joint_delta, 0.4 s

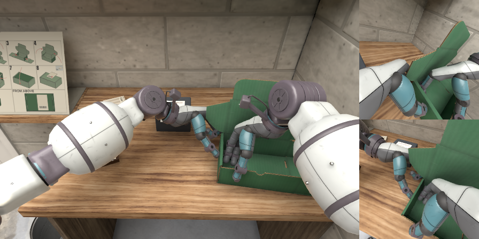R joints 45 36 -36 87 60 -83 23, 665 -203 864, -49 22 -85, 87 23 -44, 78, tips 22 7 153, 29 107 155, 6 103 154. L joints 46 9 -38 69 70 -54 20, 729 -164 877, -38 -73 -58, -92 36 14, 46, tips 18 -13 153, 21 -105 154, 9 -54 91. Torso joints 555. Base. Camera 236 -166 1379, 73 20 -65, 25 -97 -1

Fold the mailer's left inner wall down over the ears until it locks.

R416526536564467653459490t500509500i501495499m500496500 L518494499476516472502502t503503500i500498501m500500501 B500500500
